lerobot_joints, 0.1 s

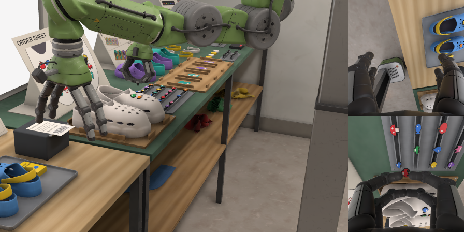R joints 1 9 40 50 151 118 -39, 580 -159 78, 5 19 -98, -100 2 -5, 10, tips 18 -13 131, 18 13 131, -18 7 127, -18 -6 128. L joints 50 15 69 23 128 138 -118, 414 594 227, 0 -1 -100, 97 -26 0, 126, tips 18 74 147, 18 -74 147, -18 -74 147, -18 74 147. Torso joints 788. Base. Camera -87 1448 626, 28 -89 -36, -95 -32 4
{"right_j1.pos": 1.2, "right_j2.pos": 8.9, "right_j3.pos": 40.2, "right_j4.pos": 49.5, "right_j5.pos": 151.5, "right_j6.pos": 117.7, "right_j7.pos": -38.6, "right_grip.pos": 8, "right_thumb_x.pos": 18.1, "right_thumb_y.pos": -12.9, "right_thumb_z.pos": 131.0, "right_index_x.pos": 18.4, "right_index_y.pos": 12.6, "right_index_z.pos": 131.1, "right_middle_x.pos": -18.4, "right_middle_y.pos": 6.5, "right_middle_z.pos": 127.5, "right_ring_x.pos": -18.4, "right_ring_y.pos": -5.9, "right_ring_z.pos": 127.6, "left_j1.pos": 50.2, "left_j2.pos": 15.1, "left_j3.pos": 69.4, "left_j4.pos": 23.1, "left_j5.pos": 127.9, "left_j6.pos": 137.8, "left_j7.pos": -117.6, "left_grip.pos": 100, "left_thumb_x.pos": 18.4, "left_thumb_y.pos": 74.0, "left_thumb_z.pos": 146.6, "left_index_x.pos": 18.4, "left_index_y.pos": -74.1, "left_index_z.pos": 146.5, "left_middle_x.pos": -18.4, "left_middle_y.pos": -74.1, "left_middle_z.pos": 146.5, "left_ring_x.pos": -18.4, "left_ring_y.pos": 74.1, "left_ring_z.pos": 146.5, "t1.pos": 787.7, "forward.pos": 0.0, "left.pos": 0.0, "turn_left.pos": 0.0}

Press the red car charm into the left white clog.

{"right_j1.pos": -0.6, "right_j2.pos": -1.5, "right_j3.pos": 47.7, "right_j4.pos": 59.2, "right_j5.pos": 152.4, "right_j6.pos": 123.6, "right_j7.pos": -38.3, "right_grip.pos": 0, "right_thumb_x.pos": 18.1, "right_thumb_y.pos": -4.9, "right_thumb_z.pos": 126.0, "right_index_x.pos": 18.4, "right_index_y.pos": 0.6, "right_index_z.pos": 124.1, "right_middle_x.pos": -18.4, "right_middle_y.pos": 1.6, "right_middle_z.pos": 124.1, "right_ring_x.pos": -18.4, "right_ring_y.pos": 0.0, "right_ring_z.pos": 124.4, "left_j1.pos": 50.1, "left_j2.pos": 15.1, "left_j3.pos": 69.3, "left_j4.pos": 23.2, "left_j5.pos": 128.0, "left_j6.pos": 137.7, "left_j7.pos": -117.5, "left_grip.pos": 100, "left_thumb_x.pos": 18.4, "left_thumb_y.pos": 74.0, "left_thumb_z.pos": 146.6, "left_index_x.pos": 18.4, "left_index_y.pos": -74.1, "left_index_z.pos": 146.5, "left_middle_x.pos": -18.4, "left_middle_y.pos": -74.1, "left_middle_z.pos": 146.5, "left_ring_x.pos": -18.4, "left_ring_y.pos": 74.1, "left_ring_z.pos": 146.5, "t1.pos": 787.8, "forward.pos": -0.1, "left.pos": -0.1, "turn_left.pos": 0.0}
